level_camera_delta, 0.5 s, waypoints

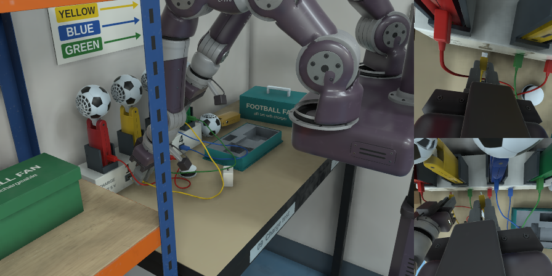R -92 383 1011, -47 86 22, 45 1 89, 11. L -185 512 907, -40 87 29, 58 0 81, 15. Base. Camera 553, -1 41 91, 100 2 0

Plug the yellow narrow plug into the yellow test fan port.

R500500500500500500489 L489500507500500500485 B500500500
